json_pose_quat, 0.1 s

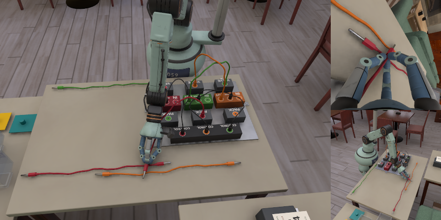R 596 -107 26, 76 -11 -64, 20 -90 39, 6, tips 0 -7 148, 11 7 146, -9 8 148. Base. Camera 1067 -35 884, -65 -1 -76, -3 100 1
{"arm": {"position": [0.596, -0.107, 0.026], "rotation": [0.138, 0.889, 0.176, 0.400], "gripper": 0.006, "thumb": [0.000, -0.007, 0.148], "index": [0.011, 0.007, 0.146], "middle": [-0.009, 0.008, 0.148]}, "base": [0.000, 0.000, 0.000]}

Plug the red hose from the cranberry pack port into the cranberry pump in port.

{"arm": {"position": [0.596, -0.107, 0.040], "gripper": 0.000, "thumb": [0.000, 0.005, 0.142], "index": [0.002, 0.001, 0.141], "middle": [0.006, -0.004, 0.140]}}
